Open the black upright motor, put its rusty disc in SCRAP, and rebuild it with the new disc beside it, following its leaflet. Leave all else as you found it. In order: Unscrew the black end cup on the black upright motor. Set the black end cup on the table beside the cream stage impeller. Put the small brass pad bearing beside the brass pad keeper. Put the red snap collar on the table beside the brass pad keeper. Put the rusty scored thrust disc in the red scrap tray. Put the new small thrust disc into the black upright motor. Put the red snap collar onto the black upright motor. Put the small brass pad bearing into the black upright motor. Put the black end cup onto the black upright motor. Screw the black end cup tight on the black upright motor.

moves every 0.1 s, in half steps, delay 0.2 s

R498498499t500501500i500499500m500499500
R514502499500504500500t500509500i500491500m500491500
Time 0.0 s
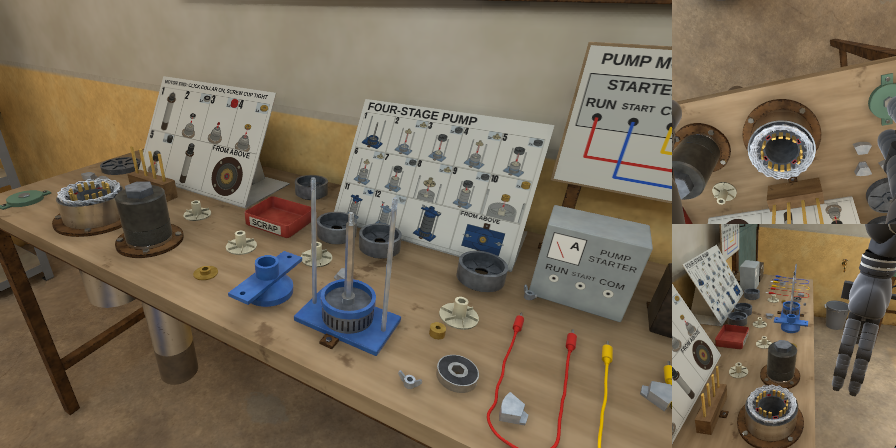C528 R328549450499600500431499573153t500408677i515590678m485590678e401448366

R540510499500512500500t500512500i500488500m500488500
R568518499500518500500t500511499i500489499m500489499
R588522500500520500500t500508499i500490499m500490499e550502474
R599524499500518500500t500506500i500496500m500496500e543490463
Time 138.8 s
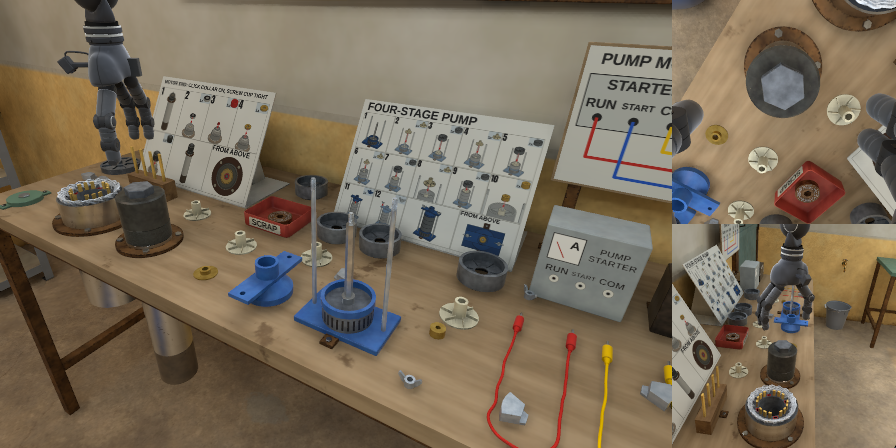C528 R400561454499600501494499600126t500425677i515573678m485573678e438457350

hold
R496498499
hold
hold
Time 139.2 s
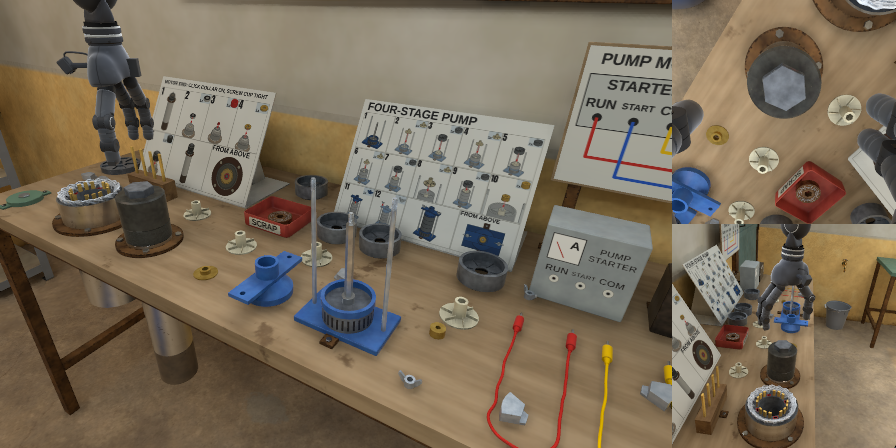C528 R400562453499600501494499600126t500425677i515573678m485573678e438457350

hold
hold
hold
hold
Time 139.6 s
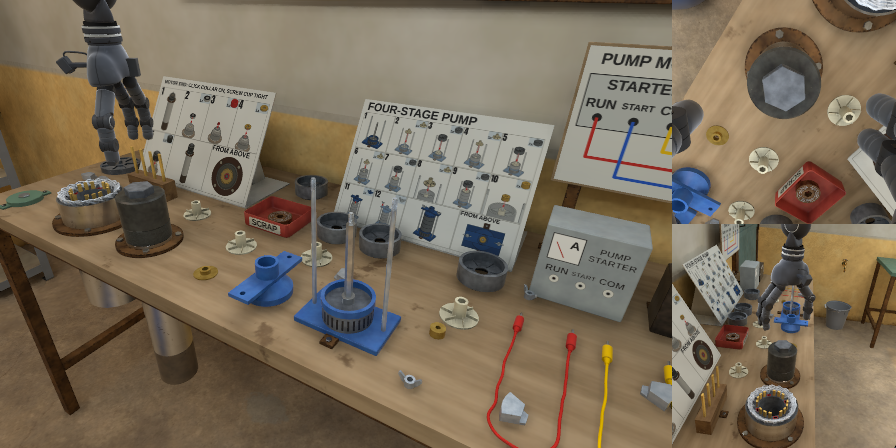C528 R400562453499600501494499600126t500425677i515573678m485573678e438457350

hold
hold
hold
hold
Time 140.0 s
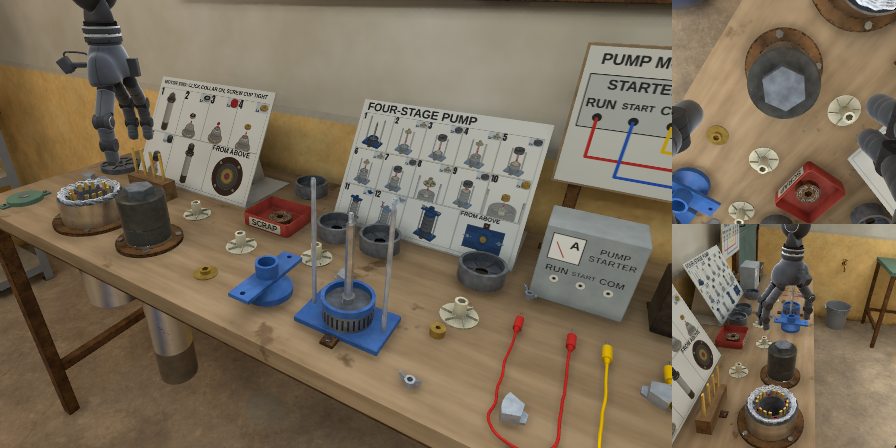C528 R400562453499600501494499600126t500425677i515573678m485573678e438457350

hold
hold
hold
hold
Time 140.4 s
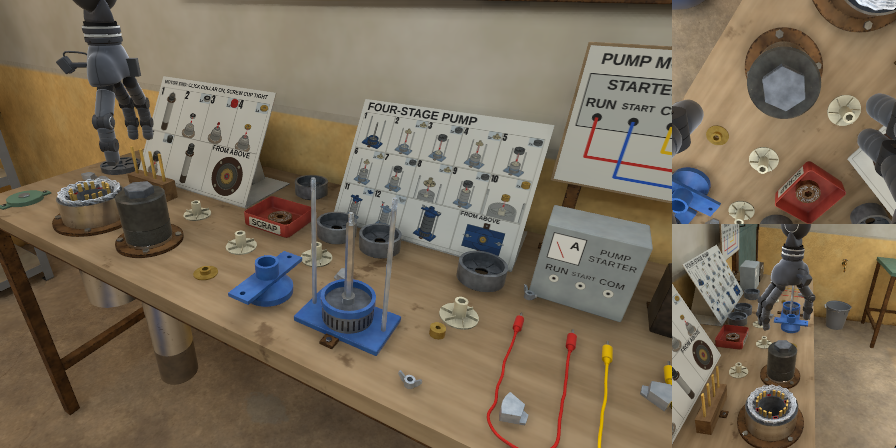C528 R400562453499600501494499600126t500425677i515573678m485573678e438457350

done
